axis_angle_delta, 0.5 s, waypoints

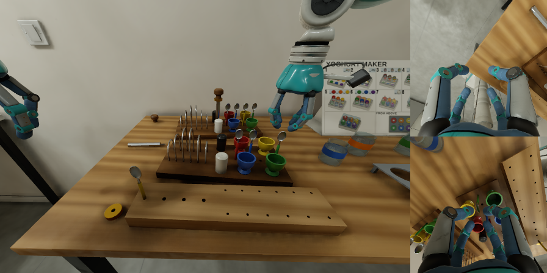R 476 -194 143, 1 1 -100, -25 97 0, 27, tips 0 -20 123, 20 0 123, 0 20 123, -20 0 123. L 364 314 180, 1 -1 -100, 99 -15 1, 49, tips 0 31 123, 31 0 123, 0 -31 123, -32 0 123. Base. Head 0 30. Camera 167 0 283, 87 0 -50, 0 -100 0

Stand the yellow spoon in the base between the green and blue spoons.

right position: -6.0 15.0 2.7; rotation: -0.02 0.01 1.00 5.2; gripper: 2.7; thumb: 0.0 0.0 0.0; index: 0.0 0.0 0.0; middle: 0.0 0.0 0.0; ring: 0.0 0.0 0.0
left position: 0.0 0.0 0.0; gripper: 5.0; thumb: 0.0 -0.1 -0.1; index: 0.0 0.0 0.0; middle: 0.0 0.0 0.0; ring: 0.0 0.0 0.0
base: 0.0 0.0 0.0
